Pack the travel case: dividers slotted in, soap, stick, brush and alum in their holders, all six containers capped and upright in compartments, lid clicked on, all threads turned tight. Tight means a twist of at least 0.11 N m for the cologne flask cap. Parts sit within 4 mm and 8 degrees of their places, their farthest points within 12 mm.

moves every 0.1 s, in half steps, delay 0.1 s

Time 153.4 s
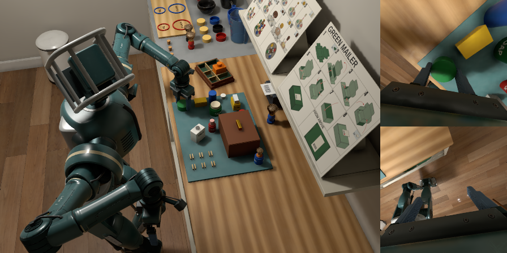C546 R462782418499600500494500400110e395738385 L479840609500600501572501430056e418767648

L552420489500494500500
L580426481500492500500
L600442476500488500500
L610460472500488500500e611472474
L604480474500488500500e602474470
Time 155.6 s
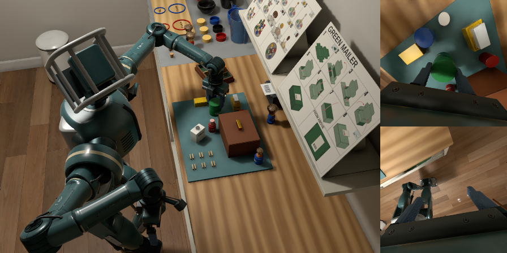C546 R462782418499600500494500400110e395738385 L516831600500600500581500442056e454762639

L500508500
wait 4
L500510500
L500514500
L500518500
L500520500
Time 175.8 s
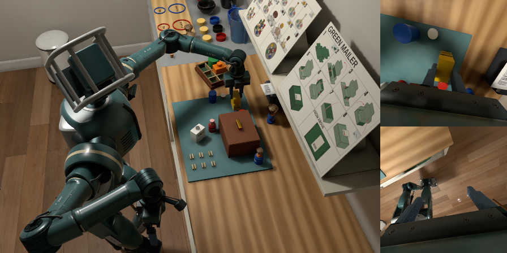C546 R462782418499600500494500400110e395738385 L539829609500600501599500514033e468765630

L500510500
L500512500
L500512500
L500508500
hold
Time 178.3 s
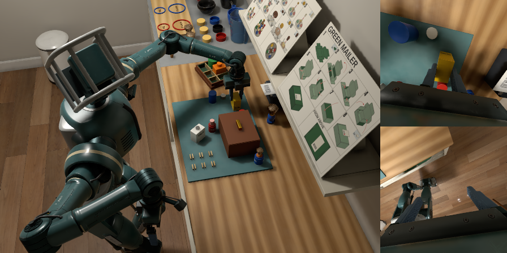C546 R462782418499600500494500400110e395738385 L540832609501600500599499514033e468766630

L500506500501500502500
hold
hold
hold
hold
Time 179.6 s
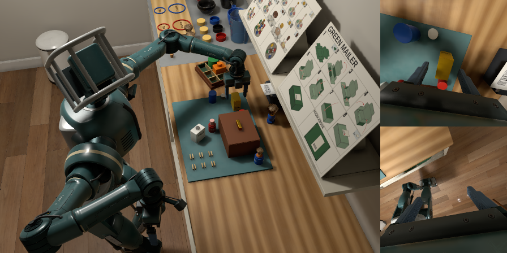C546 R462782418499600500494500400110e395738385 L539827609500600501599500513072e468765630

L500444500500554500500
L500462500500574500500
L501478502500586500500
L501490502500590500500
L500498500500590500500
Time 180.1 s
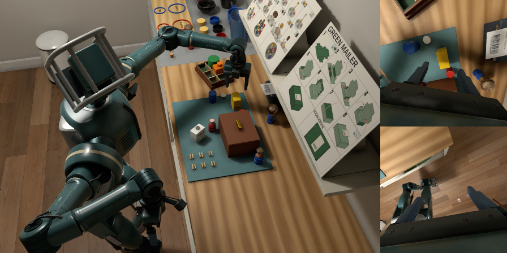C546 R462782418499600500494500400110e395738385 L540815609500600500596500471072e468761630

L500506500500590500500
L500514500501590502500e499498498
L501522502500582500500
L502530499500568500500
L500536500502550499500
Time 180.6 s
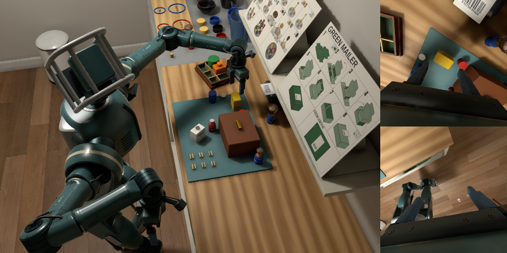C546 R462782418499600500494500400110e395738385 L540817609500600500538500408072e468761630

L500534500502530499500
L500524500500512500500
L500512500
hold
L500500500500500500500
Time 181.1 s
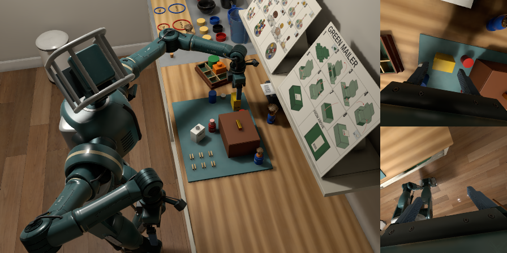C546 R462782418499600500494500400110e395738385 L540823609500600501514501401072e468764630

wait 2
L497508499
L497518499
L498530501
L500534500
L500530500
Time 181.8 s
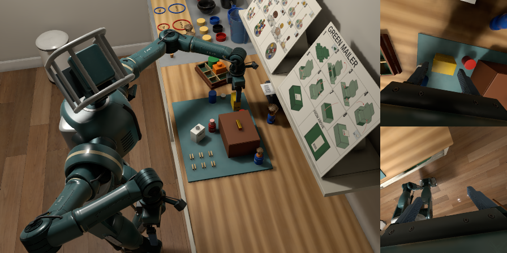C546 R462782418499600500494500400110e395738385 L539828609500600501514501401072e468765630

L500518500
L500508500
hold
hold
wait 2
L500500500500500500460
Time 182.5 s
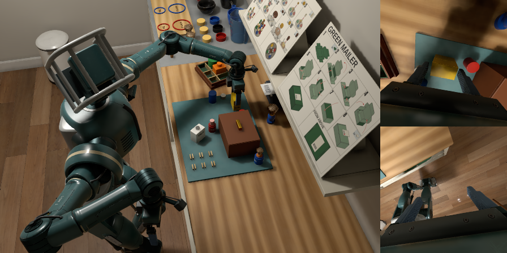C546 R462782418499600500494500400110e395738385 L539831609500600501514501401072e468767630

L500500500500500500460
L500500500500500500460
L500500500500500500460
L500500500500500500490
L500500500500500500490
L500492500500500500490
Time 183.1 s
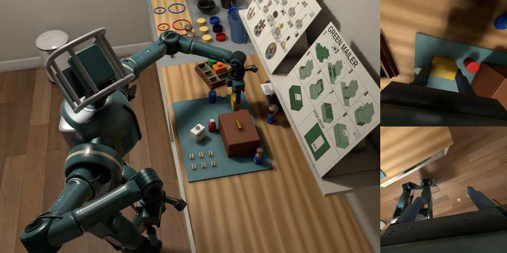C546 R462782418499600500494500400110e395738385 L539831609500600501514501401057e468767630

L500476500
L500458507500492500500
L496444521500476500500
L491442539500458500500
L488452552500442500500
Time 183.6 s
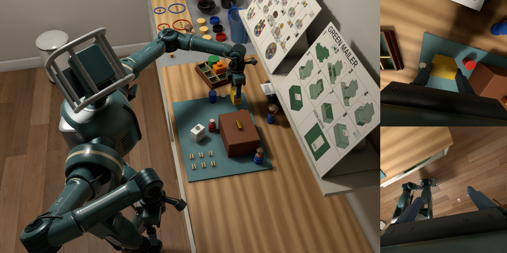C546 R462782418499600500494500400110e395738385 L539822612500600501526501403057e467764631

L487464559500432500500
L488474564500428500500
L486484565500428500500
L486490565500428500500e478494514
L486492565500428500500e481492512
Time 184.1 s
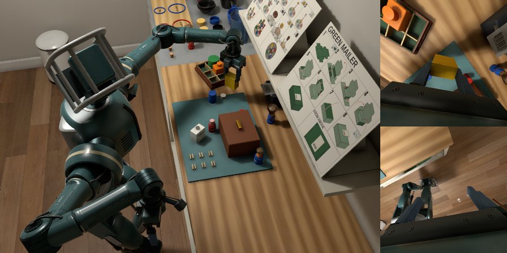C546 R462782418499600500494500400110e395738385 L536815626500600500573500432057e461762635

L486494565500428500500e485492509
L486500565500428500500
L486502565500428500500
L488506564502428499500
L487512562502428499500
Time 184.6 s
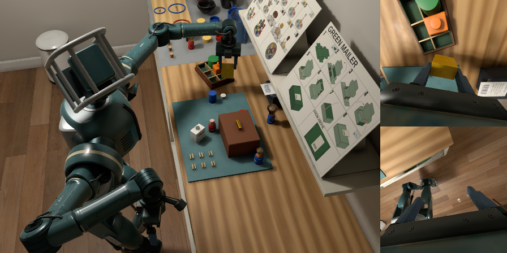C546 R462782418499600500494500400110e395738385 L532814645500600500600500497057e457761637

L487520555500436500500
L491528546500450500500
L495528529500466500500
L497526514501482502500
L499518506
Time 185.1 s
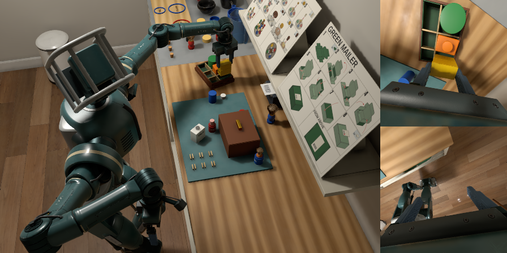C546 R462782418499600500494500400110e395738385 L529821657500600500591500542057e456763638

hold
L500502500
hold
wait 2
L500502500
L500506500499498498500
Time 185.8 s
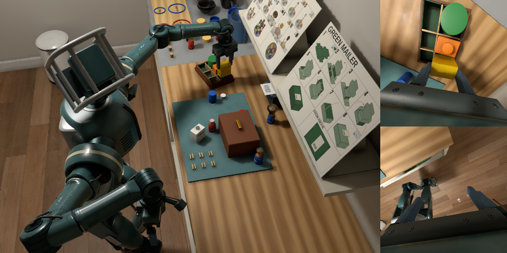C546 R462782418499600500494500400110e395738385 L529823657499600501590501543057e457764638

L500510500
L498510501
L499510498
L499510498
L500512500
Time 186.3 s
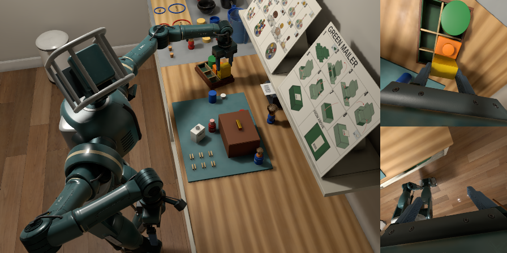C546 R462782418499600500494500400110e395738385 L529825657500600500590500544057e457765638

L500512500
L500510500
L500510500
L500510500
L500512500
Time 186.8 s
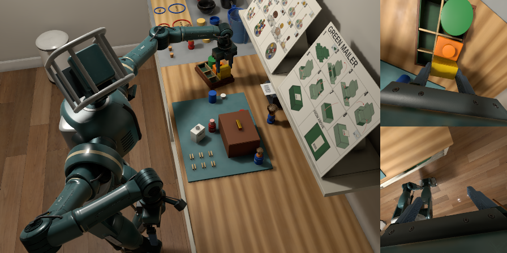C546 R462782418499600500494500400110e395738385 L529828657500600500590500544057e457766638

L500512500
L500510500
L500508500
hold
hold
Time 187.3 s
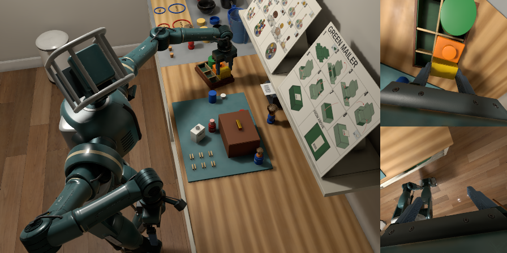C546 R462782418499600500494500400110e395738385 L529831657500600500590500544057e457767638

hold
L500500500500500500512
hold
hold
hold
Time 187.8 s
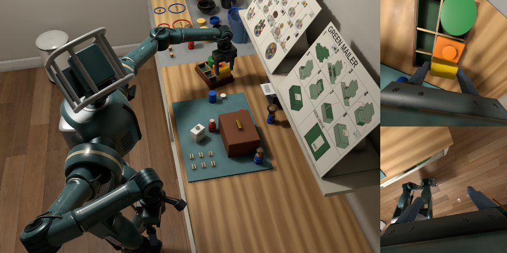C546 R462782418499600500494500400110e395738385 L529831657500600500590500544069e457767638

L500494500
L500478500
L501460497
L501446494
L505448478500498500500
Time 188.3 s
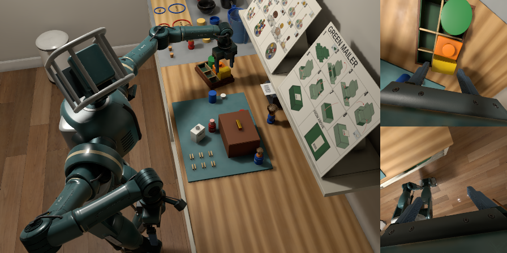C546 R462782418499600500494500400110e395738385 L529826657500600500590500544069e457766638

L512464450497494499500
L519484420496492498500
L526498397496488498500
L530504385494486499500e518496487
L530508381493486497500e526494484
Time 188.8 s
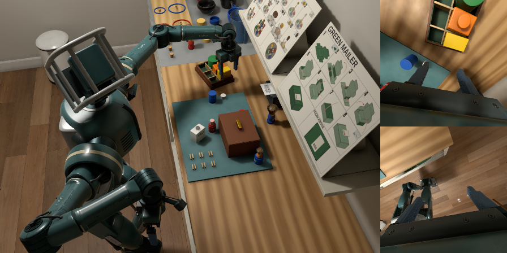C546 R462782418499600500494500400110e395738385 L534819639502600498586500550069e457763638

L530510381495488496500
L528514382495488496500
L529518383493486497500
L528522386493486497500
L526524397495488496500
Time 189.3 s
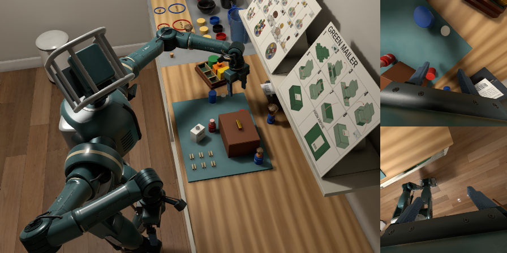C546 R462782418499600500494500400110e395738385 L541823608505600494580500561069e465764632

L520528415495490496500
L514528439496494498500
L510524466
L505516485499498498500
L501508497
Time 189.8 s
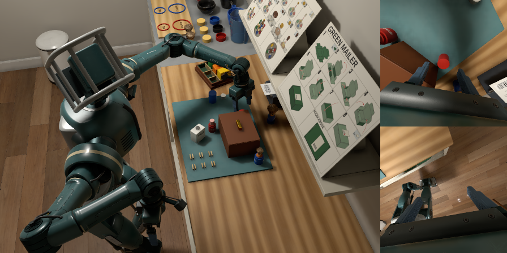C546 R462782418499600500494500400110e395738385 L546830591508599492576499565069e473767625

hold
hold
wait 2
L500508500500500500479
L500520500501500502500
L500532500
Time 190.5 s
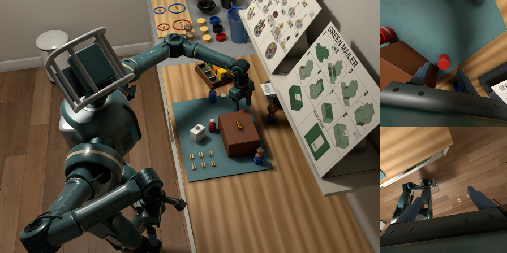C546 R462782418499600500494500400110e395738385 L546831591508599492575499566060e473767625

L500538500
L498532501
L500522500
hold
L500502500
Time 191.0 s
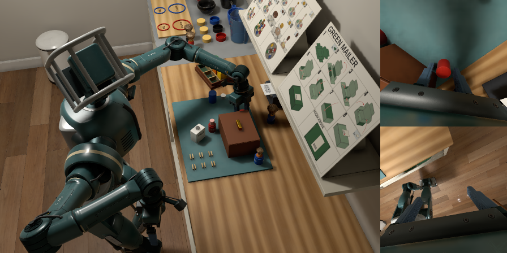C546 R462782418499600500494500400110e395738385 L546839591508599492575500566048e474770624

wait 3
L500500500500500500460
L500500500500500500460
L500500500500500500460
L500500500500500500461
hold
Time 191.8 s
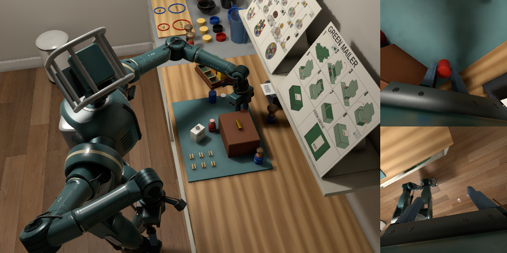C546 R462782418499600500494500400110e395738385 L546839591508599492575499566033e474771624

hold
L500492500
L500478500
L497450499
L493420497e493462511
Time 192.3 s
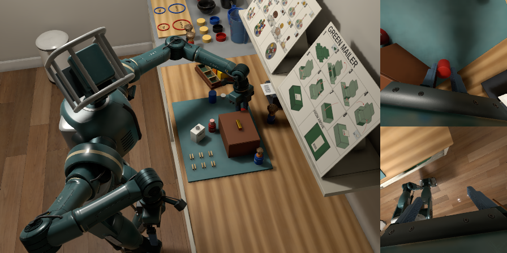C546 R462782418499600500494500400110e395738385 L545836591508599492575499566033e473770625

L479402492500496500500
L457398487500490500500
L436408476498484501500
L420426469499478503500
L414448459499470503500
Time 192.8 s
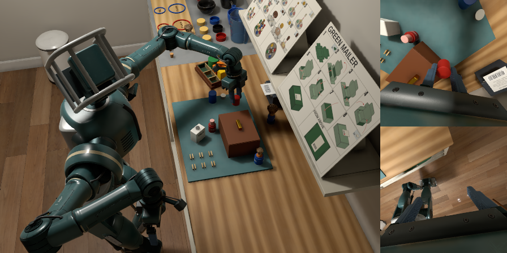C546 R462782418499600500494500400110e395738385 L535812587509599492569499572033e468760630

L413466450501462502500
L419486449501458502500
L428506452499460503500
L445534461498468501500
L464560475498480501500
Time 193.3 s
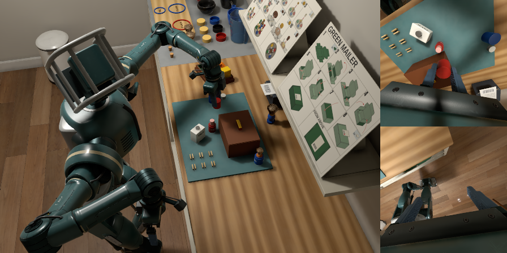C546 R462782418499600500494500400110e395738385 L516806576511599496545499589033e461758635

L481574488500490500500e498514504
L493576497
L499564498500500500500
L500544500
L500522500
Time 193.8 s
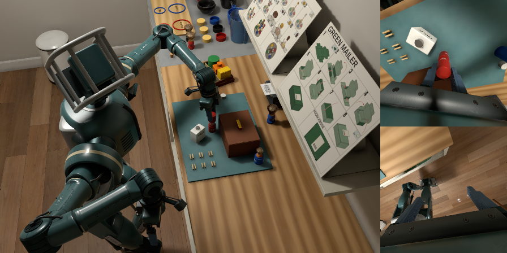C546 R462782418499600500494500400110e395738385 L511824573511599497536499593033e461762635

L500508500
L500502500
hold
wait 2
L499506498
L499512498
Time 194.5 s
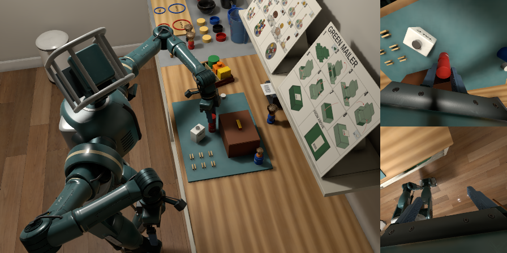C546 R462782418499600500494500400110e395738385 L511826573511599497536499593033e462763635

L499514498
L500512500
L500512500
L500514500
L498516501
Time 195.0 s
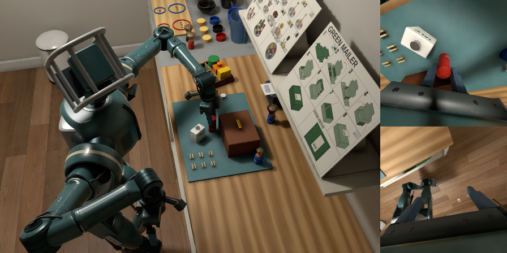C546 R462782418499600500494500400110e395738385 L511829572512599497536499593033e462764635

hold
hold
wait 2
L497506499
L497500499
L501498502
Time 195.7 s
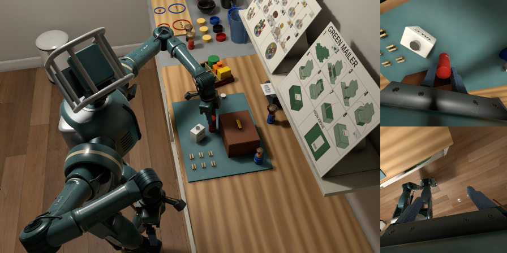C546 R462782418499600500494500400110e395738385 L511828572512599497536499593033e462764635

hold
L501500502
L500506500
L500510500
L500514500
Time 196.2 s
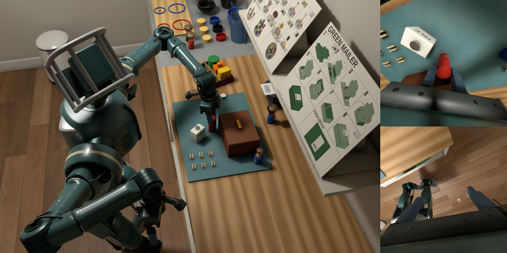C546 R462782418499600500494500400110e395738385 L511828573511599497536499593033e462764635

L501516502
hold
hold
hold
hold
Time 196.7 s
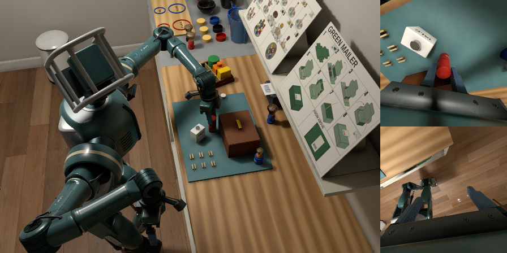C546 R462782418499600500494500400110e395738385 L512829572511599496536500593033e462764635

L499508503
L499500503
L498498501
hold
L499500498
L500506500
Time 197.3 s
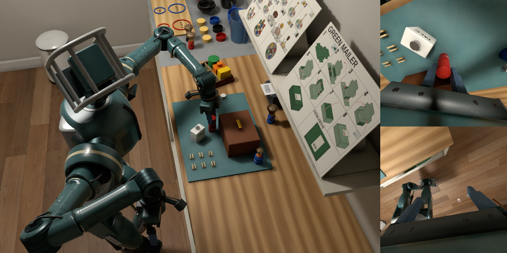C546 R462782418499600500494500400110e395738385 L511828573511599497536499593033e462764635

L500512500
L500512500
L500508500
hold
hold
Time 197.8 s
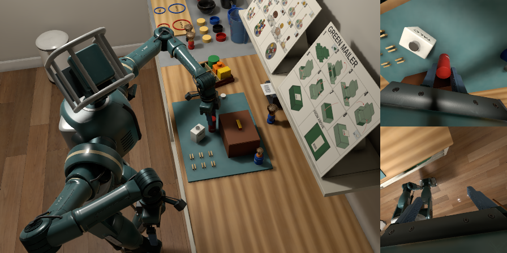C546 R462782418499600500494500400110e395738385 L511830573511599497536499593033e462765635

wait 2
L500512500
L500518500
L498522501
L498526501
hold
L498524501
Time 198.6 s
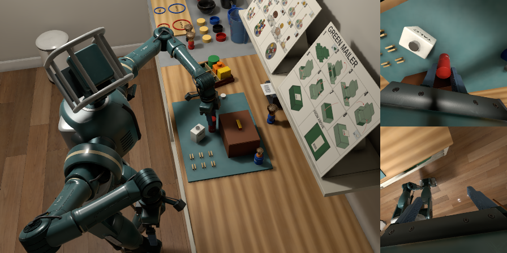C546 R462782418499600501494500400110e395738385 L512830572512599497536499593033e462765635

L498518501
L498510501
L498508501
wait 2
L500500500500500500500
hold
